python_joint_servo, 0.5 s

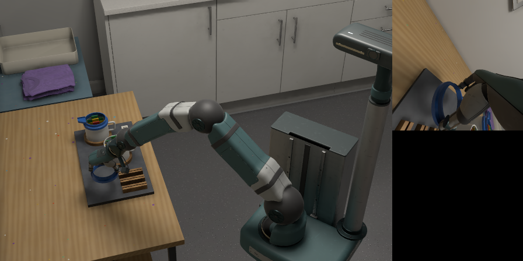R joints 85 42 88 7 -35, 113 -680 104, -33 -21 -92, 53 -85 0, 57, tips 15 -2 125, 15 95 127, 6 44 63. Torso joints 591. Base. Camera 1169 506 1496, -63 -46 -62, -58 81 -2
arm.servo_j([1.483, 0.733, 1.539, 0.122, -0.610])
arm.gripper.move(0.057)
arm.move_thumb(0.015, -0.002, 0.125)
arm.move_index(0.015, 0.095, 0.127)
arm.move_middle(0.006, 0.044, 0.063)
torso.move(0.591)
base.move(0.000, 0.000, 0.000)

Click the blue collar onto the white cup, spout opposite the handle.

arm.servo_j([1.607, 0.752, 1.354, 0.292, -0.609])
arm.gripper.move(0.042)
arm.move_thumb(0.015, 0.007, 0.126)
arm.move_index(0.016, 0.091, 0.128)
arm.move_middle(0.006, 0.045, 0.063)
